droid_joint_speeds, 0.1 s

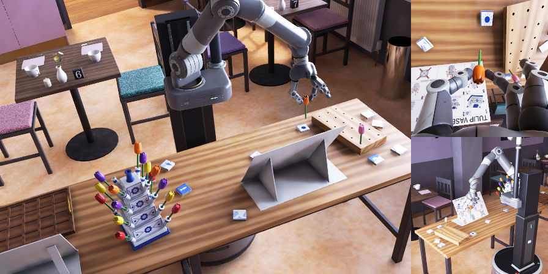R joints -33 35 52 114 -64 54 6, 224 499 259, 14 10 -99, -7 99 9, 22, tips 0 -26 176, 30 94 176, 0 20 178, -30 94 176. Torso joints 816. Base. Camera 1730 -144 1296, -79 9 -60, 19 98 -10

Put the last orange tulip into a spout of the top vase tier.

[0.80, -0.40, 0.35, 0.51, 0.31, -0.31, -0.01, 0.95, 0.000, 0.000, 0.000, 0.000, 0.000, 0.000, 0.000, 0.000, 0.000, 0.000, 0.000, 0.000, -0.001, 0.000, 0.000, 0.00]
